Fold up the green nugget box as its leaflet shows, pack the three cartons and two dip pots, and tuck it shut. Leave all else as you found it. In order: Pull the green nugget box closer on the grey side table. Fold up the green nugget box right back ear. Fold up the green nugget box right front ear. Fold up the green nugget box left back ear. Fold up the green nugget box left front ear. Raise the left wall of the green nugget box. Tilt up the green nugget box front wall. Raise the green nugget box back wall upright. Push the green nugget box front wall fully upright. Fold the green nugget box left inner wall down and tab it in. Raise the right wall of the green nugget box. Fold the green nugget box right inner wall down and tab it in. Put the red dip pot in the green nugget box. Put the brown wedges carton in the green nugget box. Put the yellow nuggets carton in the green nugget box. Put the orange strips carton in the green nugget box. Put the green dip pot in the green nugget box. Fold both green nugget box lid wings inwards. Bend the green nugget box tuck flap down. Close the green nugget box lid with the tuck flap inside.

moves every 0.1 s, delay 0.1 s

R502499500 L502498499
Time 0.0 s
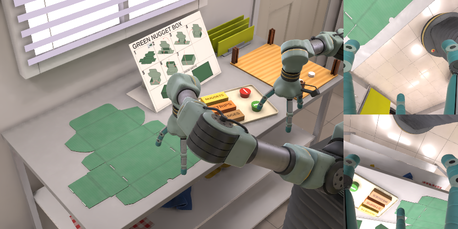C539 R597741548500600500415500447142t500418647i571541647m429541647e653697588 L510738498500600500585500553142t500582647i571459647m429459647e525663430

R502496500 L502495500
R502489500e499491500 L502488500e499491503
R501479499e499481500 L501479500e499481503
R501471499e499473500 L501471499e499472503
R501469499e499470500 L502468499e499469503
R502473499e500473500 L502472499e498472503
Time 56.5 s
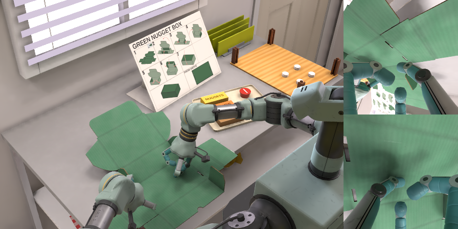C539 R506786520475594478411468468010t500500646i517510609m484509608e591729538 L475773471516584552424544452010t500500647i516490609m484490608e454719371

L518540449494500495500
L521542464494500495500
L523541482495500496500
L526531500
Rt500482508 L526517512498500498500
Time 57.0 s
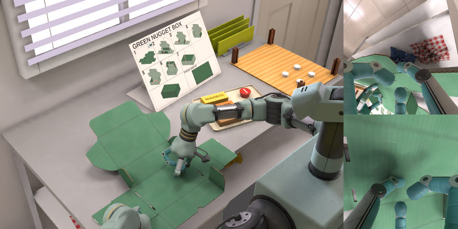C539 R506786520475594478411469468010t500500646i517510609m484509608e591729538 L483789458521586546427545448010t500500647i516490609m484490608e457724363

L522498515
L518484514t500499500
L513473512
L512467511
L515466514t500498499
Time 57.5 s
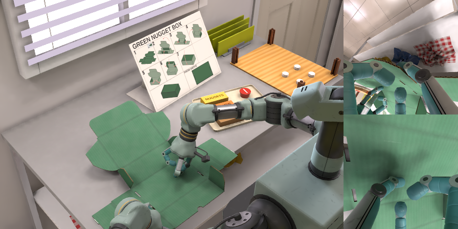C539 R506786520475594478411469468010t500500646i517510609m484509608e591729538 L489785463522586545428545448010t500502648i516490609m484490608e456725370

L520469517
L526477521t500497498
L529484523
L532494524t500496498
L532503524
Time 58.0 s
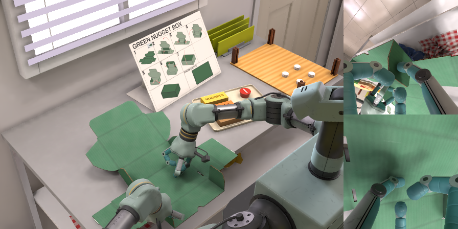C539 R506786520475594478411468468010t500500646i517510609m484509608e591729538 L498776470522586545428546448010t500501647i516490609m484490608e455724381

Rt500483508 L529512522
L525518520
L519520516
L514521513
L510518509t500501500
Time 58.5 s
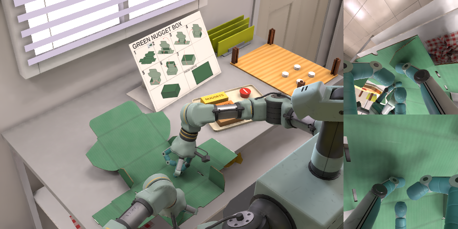C539 R506786520475594478411468468010t500501646i517510609m484509608e591729538 L507782478522587545428545448011t500498646i516490609m484490608e457732392

Rt500482508 L507515506
L504510503
Lt500502501
Rt500481508 L501502501t500503502
Lt500504502
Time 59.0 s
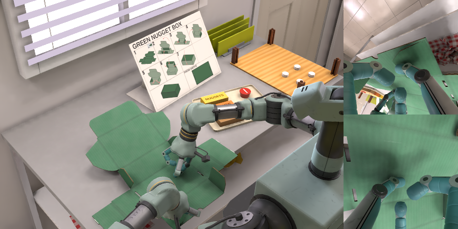C539 R506786520475594478411468468010t500501647i517510609m484509608e591728538 L509786479522586545428546448011t500497645i516490609m484490608e459735393

Lt500505503
hold
Lt500505503
Rt500481507 Lt500506503
L500498501
L500490501t500506504
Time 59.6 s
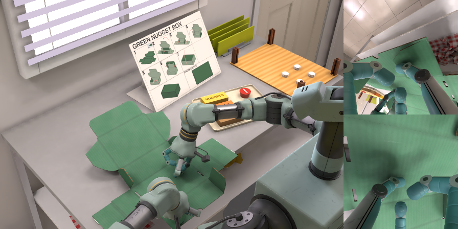C539 R506786520475594478411468468010t500500646i517510609m484509608e591729538 L509786479522586545428546448011t500498645i516490609m484490608e459735393

L499478502t500506504
L498463502
L498452503
L499454503
L501463502t500498499
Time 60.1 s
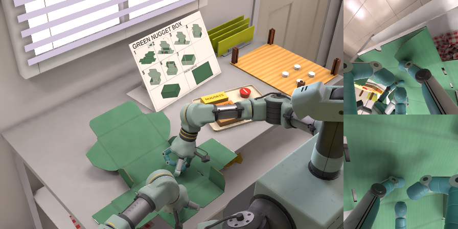C539 R506786520475594478411468468010t500500646i517510609m484509608e591729538 L508774480522586545428546448012t500504649i516490609m484490608e456726396

L501478501t500496498
Rt500482508
hold
Lt500499499
Rt500483508
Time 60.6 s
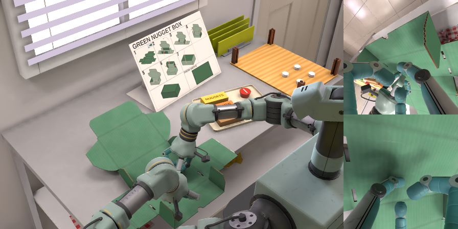C539 R506786520475594478411468468010t500500646i517510609m484509608e591729538 L508768480522586545428546448009t500500647i516490609m484490608e455723397

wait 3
L501499501
hold
hold
Rt500482507
hold
hold
L494498495
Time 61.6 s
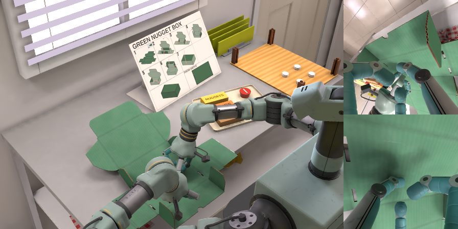C539 R506786520475594478411468468010t500500646i517510609m484509608e591729538 L508768481522586545428546448009t500500647i516490609m484490608e455723397

L485497488
L469495477
L457494468
L447496463
L444501461
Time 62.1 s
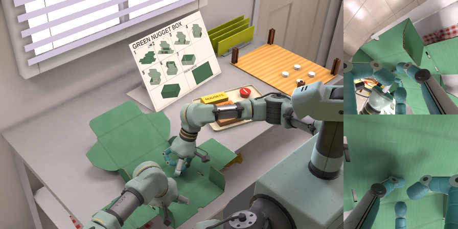C539 R506786520475594478411468468010t500500646i517510609m484509608e591729538 L496767472522587545428545448009t500500647i516490609m484490608e453719383

L443509462
Rt500483508 L443517463
L443523464
L443525465
L444527466
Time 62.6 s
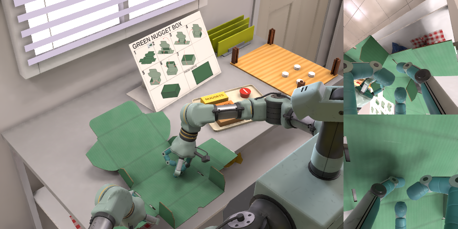C539 R506786520475594478411469468010t500500646i517510609m484509608e591729538 L473774458522586545428546448009t500500647i516490609m484490608e456715362

L447529470
L456535480
L468539492
L486535505
L501524514
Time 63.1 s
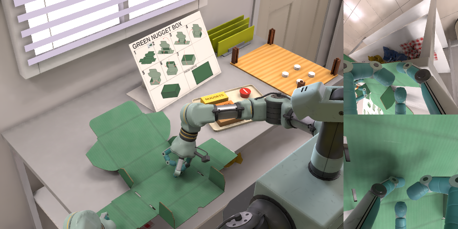C539 R506786520475594478411469468010t500500646i517510609m484509608e591729538 L457789452523586545428546448009t500500647i516490609m484490608e458718358

L511505518
L514487518
L513468516
L510454514
L510447516
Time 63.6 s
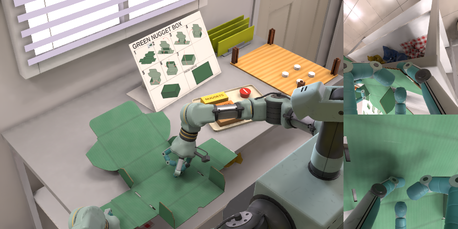C539 R506786520475594478411469468010t500500646i517510609m484509608e591729538 L461781458522586545428546448010t500500647i516490609m484490608e456719362

L512445519
Rt500483507 L515448524
L519451529
L523456534
L527461538t500498499
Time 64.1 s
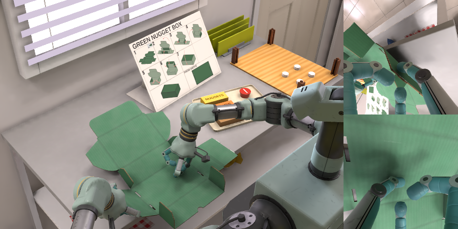C539 R506786520475594478411469468010t500500646i517510609m484509608e591729538 L467762468522586545428546448010t500501647i516490609m484490608e453713370

L530469541
L533476542
L535485543
Rt500484508 L537493543
L539502543
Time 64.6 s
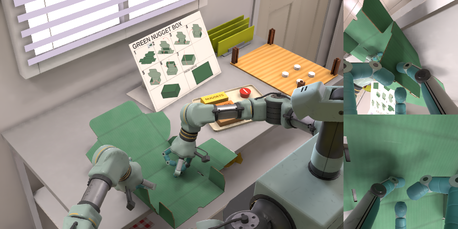C539 R506786520475594478411469468010t500500646i517510609m484509608e591729538 L478755482522586545428546448010t500500647i517489609m484490608e451711388

L539511542
L538516539i500501499
Rt500483507 L536519535t500501500
L532521530
Rt500482507 L529522525t500501501
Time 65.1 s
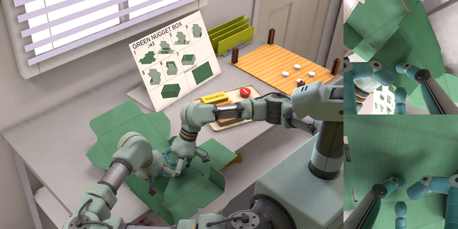C539 R506786520475594478411469468010t500501646i517510609m484509608e591729538 L492761497522587545428545448010t500499646i517491608m484490608e454715406

L522518518
hold
L501496497
L488482484
L476471471
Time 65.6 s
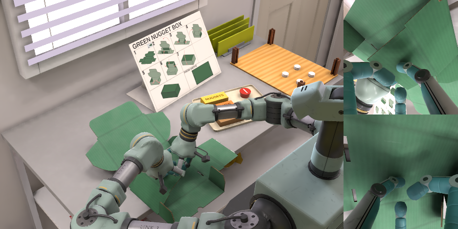C539 R506786520475594478411468468010t500501646i517510609m484509608e591729538 L495762499522586545428546448010t500500647i517491608m484490608e455718409

L467468461
L463471453
L463477447
L465488443
L470498441
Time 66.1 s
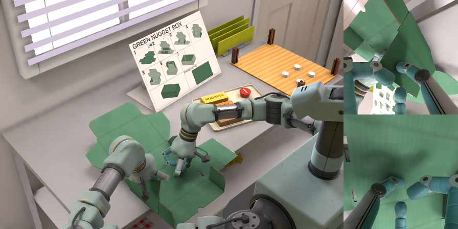C539 R506786520475594478411469468010t500500646i517510609m484509608e591729538 L482754483522586545428546448010t500500647i517491608m484490608e451710388

L485507442
L503512446
Rt500484508 L525517462
L541519481
L553520503
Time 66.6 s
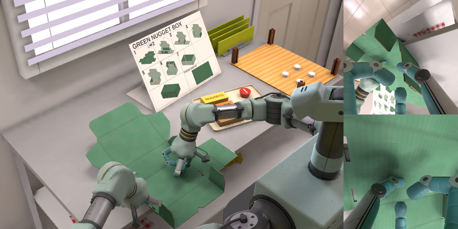C539 R506786520475594478411469468010t500501646i517510609m484509608e591729538 L485759464522586545428546448010t500500647i517491608m484490608e453711370

L558520519
Rt500483507 L557520526499497499500
L552520524499493498500
L544520516499487497500
L537519507499482496500
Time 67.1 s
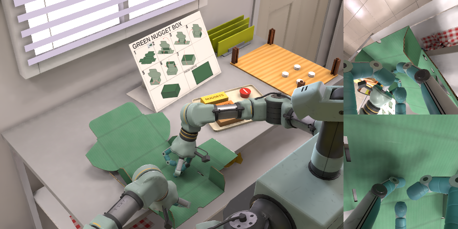C539 R506786520475594478411469468010t500501646i517510609m484509608e591729538 L504767471521587545432546443010t500500647i517491608m484490608e453720386

Rt500482508 L531519502499478495500
L529518499499476494500
L528518499499475494500
L527518499498475494500
L524520499498475494500
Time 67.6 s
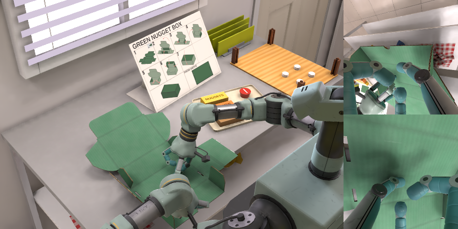C539 R506786520475594478411469468010t500501646i517510609m484509608e591729538 L514775472512586549456549425010t500500647i517491608m484490608e457730395

L520522499499475494500
Rt500482507 L515526500499475494500
L511528500499475494500
L508529501498475494500
L505528503498477495500
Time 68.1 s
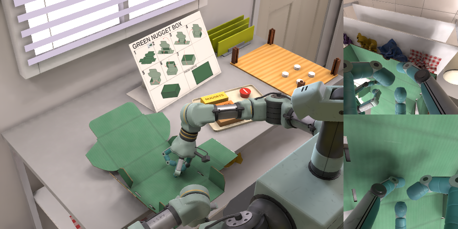C539 R506786520475594478411468468010t500500646i517510609m484509608e591729538 L520785472503587549487549414010t500500647i517491608m484490608e464742400

L500522508499481496500
L493514513499487497500
L488503517
L485493518
L487482515500499500500
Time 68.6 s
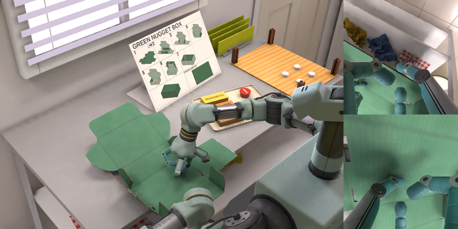C539 R506786520475594478411468468010t500500646i517510609m484509608e591729538 L517790477498588548505548412010t500501647i517491608m484490608e467746402

L489473512
L491467511
L489465513t500497498
L487467516t500495497
Rt500482508 L483470520t500493496
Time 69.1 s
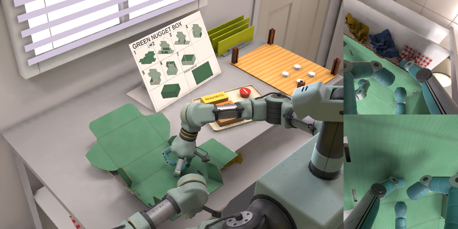C539 R506786521474594478411468468011t500501645i517510609m484509608e591728538 L513779481498588548505548412013t500505649i517491608m484490608e463738407

L480476523
L479481524t500492496
L485487518t500491496
Rt500482509 L491492511t500491495
Lt500490495
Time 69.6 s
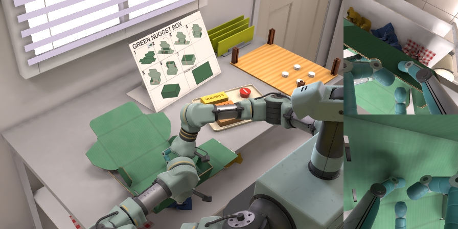C539 R506786521475594478411468468011t500501646i517510609m484509608e591729538 L506774488498588548505548412011t500503648i517491608m484490608e460732410

hold
Rt500481509 Lt500491495
Lt500492495
hold
Rt500480508
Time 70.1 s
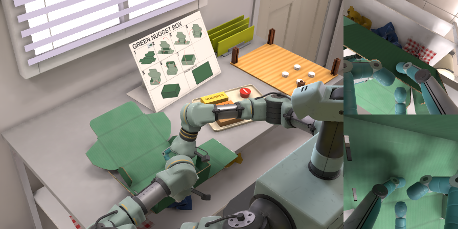C539 R506786521474594478411468468011t500501647i517510609m484509608e591728538 L506774488498588548505548412010t500499646i517491608m484490608e460732410

hold
Rt500479508
hold
L501498500t500495497
L509503492
L518507482
L526507474t500496498
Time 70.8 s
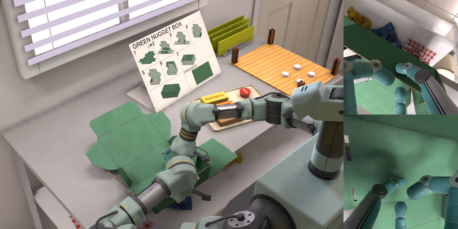C539 R506786521474594478411468468010t500501647i517510609m484509608e591728538 L508774486497588548505548412011t500497645i517491608m484490608e461733409

Rt500479507 L528502471
L522488478500498499500t500499499
L513477488500496497500t500500501
L501476501500491494500t500501501
Rt500481508 L493484510500486490500t500503502
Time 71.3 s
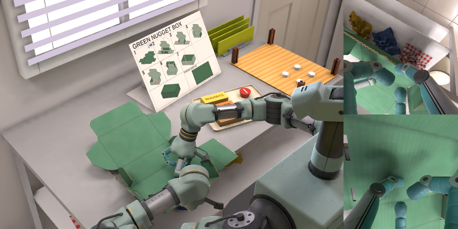C539 R506786520474594478411468468010t500499646i517510609m484509608e591729538 L514770480498587549512548413012t500496645i517491608m484490608e460731411

Rt500482508 L487493515500482487500t500504501
L484499517500480486500t500503501
L483501518500479485500
Rt500483508 L483502519500478485500
L483503519501478485500
